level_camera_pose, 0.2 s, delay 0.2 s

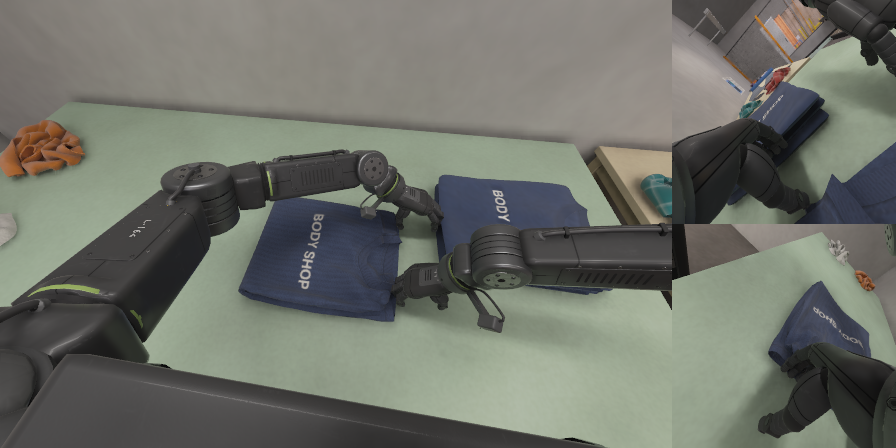R 166 513 176, 23 97 -4, -95 23 22, 60, tips 13 3 105, 18 75 105, 3 75 105, -11 76 102, -24 77 91. L 188 508 356, 23 97 -3, -96 23 18, 60, tips 13 -3 105, 18 -76 106, 4 -75 105, -10 -76 103, -22 -75 92. Base. Head 9 54. Camera 1350, 0 81 58, 100 0 0
R541628294523597496405523522060t500500500i500500500m500500500r500500500l500500500 L547627339523597497404523518060t500500500i500500500m500500500r500500500l500500500 B500500500 E500500

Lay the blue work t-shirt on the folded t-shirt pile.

R537623294510599498406510532060 L544623341510600499401510506060l499497499
